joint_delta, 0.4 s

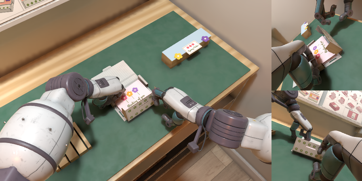R joints 11 31 -33 125 -19 -56 62, 562 -96 856, 43 18 -88, 90 -11 42, 17, tips 24 32 133, 26 84 135, 8 54 93. L joints 75 32 -83 81 94 -44 -56, 716 6 823, 15 -5 -99, -2 100 -5, 0, tips 24 -43 133, 28 -68 135, 9 -55 79. Torso joints 537. Base. Camera 301 190 1579, 44 -31 -84, -61 -79 -2

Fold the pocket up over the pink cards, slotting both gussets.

R502484505465468539512501t500500500i500500500m499500500 L499498498496498501498501t503486494i502510495m500500500 B500500500
